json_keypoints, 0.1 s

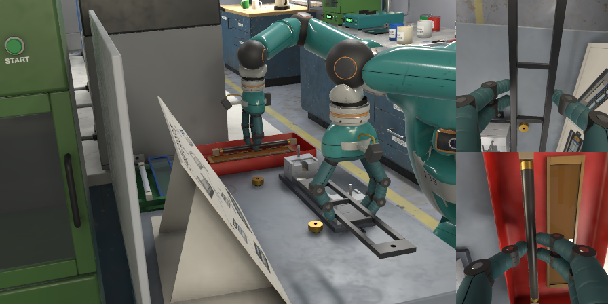R 354 -432 877, -1 -4 -100, -33 -94 4, 8, tips 0 -13 145, 12 12 146, -12 12 146. L 568 115 945, 0 0 -100, 94 -33 0, 50, tips 0 33 145, 12 -34 146, -12 -34 146. Base. Camera 1182 711 1334, -52 -79 -32, -83 56 -6
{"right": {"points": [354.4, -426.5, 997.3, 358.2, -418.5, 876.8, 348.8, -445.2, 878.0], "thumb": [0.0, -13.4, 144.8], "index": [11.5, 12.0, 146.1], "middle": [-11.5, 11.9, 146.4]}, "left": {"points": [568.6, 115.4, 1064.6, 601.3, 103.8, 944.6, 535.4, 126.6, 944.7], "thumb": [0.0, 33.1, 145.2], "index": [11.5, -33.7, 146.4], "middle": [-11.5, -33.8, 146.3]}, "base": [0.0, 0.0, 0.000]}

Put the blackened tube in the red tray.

{"right": {"points": [357.6, -425.7, 982.3, 360.8, -421.1, 862.0, 354.3, -439.9, 862.8], "thumb": [0.0, -1.6, 139.5], "index": [11.5, 2.8, 142.7], "middle": [-11.5, 1.6, 142.2]}, "left": {"points": [568.7, 115.5, 1065.1, 594.5, 106.4, 945.1, 542.5, 124.4, 945.2], "thumb": [0.0, 5.3, 136.3], "index": [11.5, -10.8, 140.4], "middle": [-11.5, -10.9, 140.3]}, "base": [-0.2, -0.1, 0.000]}
